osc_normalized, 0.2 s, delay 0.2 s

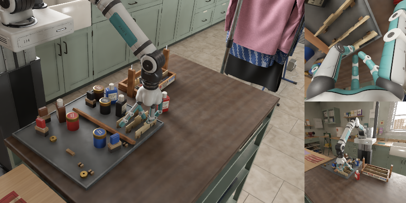R 718 68 956, 0 0 -100, 100 -1 0, 15, tips 0 -15 146, 110 -36 132, 9 13 147, -9 13 146, -113 -37 129. Base. Camera 1215 -725 1683, -43 70 -57, 82 57 9

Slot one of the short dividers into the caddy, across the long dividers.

[0.004, -0.001, -0.064, 0.000, 0.000, 0.000, 0.81, 0.000, 0.000, 0.000, 0.000, 0.000, 0.000, 0.000, 0.000, 0.000, 0.000, 0.000, 0.000, 0.000, 0.000, 0.000, 0.000, 0.000, 0.000]
